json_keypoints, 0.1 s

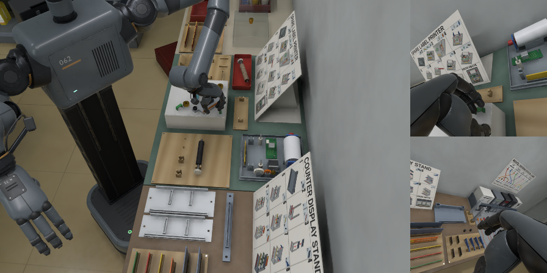R 538 -319 477, 0 0 -100, 100 0 0, 96, tips 17 -13 122, 29 106 123, 6 107 125, -18 107 121. L 287 339 136, -1 0 -100, -25 -97 0, 29, tips 17 -24 123, 26 -69 125, 6 -69 125, -13 -40 66. Base. Camera 1017 -272 1125, -50 39 -77, 65 76 -5
{"right": {"points": [538.5, -318.7, 596.5, 480.4, -318.9, 476.5, 596.4, -318.8, 476.5], "thumb": [16.8, -12.7, 121.9], "index": [29.1, 106.0, 123.5], "middle": [5.6, 107.0, 124.6], "ring": [-18.0, 106.8, 121.1]}, "left": {"points": [288.0, 338.3, 256.1, 280.6, 315.0, 136.1, 292.8, 362.2, 136.1], "thumb": [16.9, -23.8, 123.2], "index": [25.5, -69.1, 124.7], "middle": [5.6, -69.0, 124.7], "ring": [-13.1, -40.0, 66.4]}, "base": [0.0, 0.0, 0.000]}

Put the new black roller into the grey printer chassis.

{"right": {"points": [538.6, -319.0, 596.5, 480.6, -319.0, 476.5, 596.6, -319.0, 476.5]}, "left": {"points": [317.2, 279.8, 256.0, 304.0, 259.0, 136.0, 328.2, 301.7, 136.0], "thumb": [16.9, -23.1, 123.2], "index": [25.1, -69.5, 124.7], "ring": [-13.2, -40.0, 66.5]}}
